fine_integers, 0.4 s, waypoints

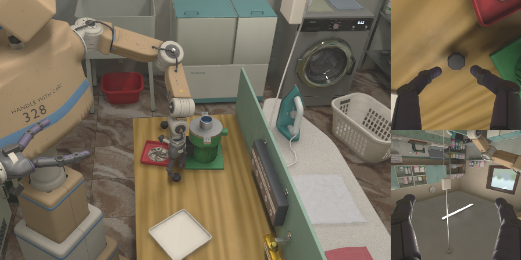R 363 -212 619, 23 97 -7, -97 24 4, 126, tips 0 -74 146, 0 74 147. L 362 323 66, 0 0 -100, 6 100 0, 46, tips 0 31 146, 0 -31 147. Base. Camera 926 -703 1226, -34 70 -63, 88 47 5
36333,-21178,61937,-10531,13953,10340,12610,0,-7439,14612,0,7362,14674,36157,32286,6599,-963,-31391,-52,4559,0,3129,14565,0,-3090,14676,0,0,0

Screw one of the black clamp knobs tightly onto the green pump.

36351,-21176,61925,-10535,13948,10332,12610,0,-7436,14613,0,7360,14675,36086,32366,2772,-1398,-31368,8,4574,0,3111,14577,0,-3092,14712,-3,3,1
